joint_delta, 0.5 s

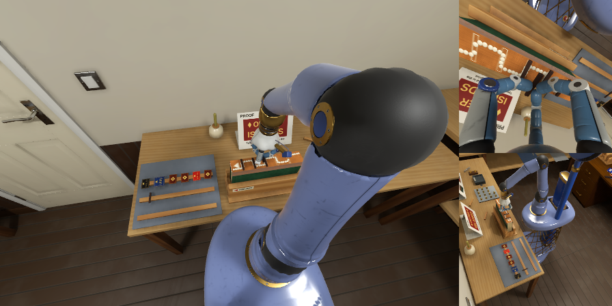R joints 21 2 12 129 0 49 -96, 371 -46 1040, -1 1 -100, 5 100 1, 6, tips 0 -14 132, 7 6 130, -8 6 131. Torso joints 582. Base. Head -10 54. Camera 12 138 1596, 58 -10 -81, -18 -98 0

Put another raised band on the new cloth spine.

R552536450482487483393494t500504498i499497498m501497498 B500500500
